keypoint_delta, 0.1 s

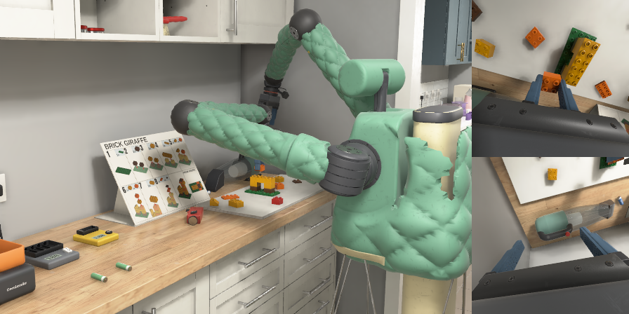R 134 316 2627, -17 98 -6, -52 -14 -84, 110. L 99 465 2366, 0 100 1, -46 1 -89, 30. Camera 576, 0 18 98, 100 0 0

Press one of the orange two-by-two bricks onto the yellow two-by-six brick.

R501501501 L488492469500499506499500489
